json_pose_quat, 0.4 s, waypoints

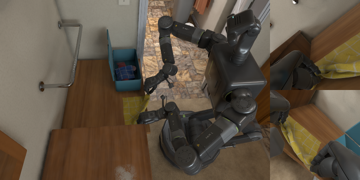R 423 -65 73, 2 1 -100, 98 19 3, 0, tips 13 39 126, 17 53 126, 2 50 127, -12 47 121, -28 49 110. L 482 129 30, 37 5 -93, -92 -14 -37, 0, tips 14 -37 125, 22 -51 126, 3 -49 126, -13 -47 122, -28 -49 109. Base. Camera 544 628 1021, -2 -60 -80, -100 -1 3
{"right": {"position": [0.423, -0.065, 0.073], "rotation": [0.008, 0.635, 0.772, 0.010], "gripper": 0.000, "thumb": [0.013, 0.039, 0.126], "index": [0.017, 0.053, 0.126], "middle": [0.002, 0.050, 0.127], "ring": [-0.012, 0.047, 0.121], "little": [-0.028, 0.049, 0.110]}, "left": {"position": [0.482, 0.129, 0.030], "rotation": [0.141, -0.743, 0.642, -0.124], "gripper": 0.000, "thumb": [0.014, -0.037, 0.125], "index": [0.022, -0.051, 0.126], "middle": [0.003, -0.049, 0.126], "ring": [-0.013, -0.047, 0.122], "little": [-0.028, -0.049, 0.109]}, "base": [0.000, 0.000, 0.000]}

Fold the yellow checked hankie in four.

{"right": {"position": [0.453, -0.067, 0.088], "rotation": [0.002, 0.635, 0.772, -0.001], "thumb": [0.018, 0.070, 0.112], "index": [0.019, 0.037, 0.119], "middle": [0.005, 0.039, 0.121]}, "left": {"thumb": [0.018, -0.067, 0.113], "index": [0.020, -0.036, 0.119], "middle": [0.005, -0.039, 0.121], "ring": [-0.013, -0.048, 0.122]}}
